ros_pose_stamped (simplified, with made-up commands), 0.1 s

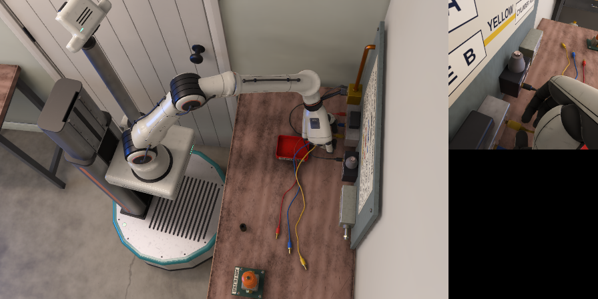R 733 255 75, 36 28 -89, 14 -96 -24, 6, tips 24 47 154, 25 87 157, 9 62 105, -14 58 93, -31 56 84. Base. Camera 727 -517 1739, -21 34 -92, 95 29 -11
pose: {position: {x: 0.7326, y: 0.2551, z: 0.0746}, orientation: {x: -0.971, y: -0.044, z: -0.191, w: 0.134}}
gripper: {position: 0.0058}
thumb: {thumb_x: 0.0241, thumb_y: 0.0472, thumb_z: 0.1544}
index: {index_x: 0.0254, index_y: 0.0867, index_z: 0.1566}
middle: {middle_x: 0.0090, middle_y: 0.0618, middle_z: 0.1045}
ring: {ring_x: -0.0141, ring_y: 0.0575, ring_z: 0.0930}
little: {little_x: -0.0306, little_y: 0.0557, little_z: 0.0840}
base: {forward: 0.0000, left: 0.0000, turn_left: 0.000}

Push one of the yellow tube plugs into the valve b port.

pose: {position: {x: 0.7297, y: 0.2547, z: 0.0744}, orientation: {x: -0.971, y: -0.041, z: -0.196, w: 0.134}}
gripper: {position: 0.0055}
thumb: {thumb_x: 0.0237, thumb_y: 0.0474, thumb_z: 0.1544}
index: {index_x: 0.0249, index_y: 0.0863, index_z: 0.1561}
middle: {middle_x: 0.0090, middle_y: 0.0621, middle_z: 0.1050}
ring: {ring_x: -0.0142, ring_y: 0.0567, ring_z: 0.0941}
little: {little_x: -0.0303, little_y: 0.0558, little_z: 0.0840}
base: {forward: -0.0001, left: -0.0001, turn_left: 0.000}
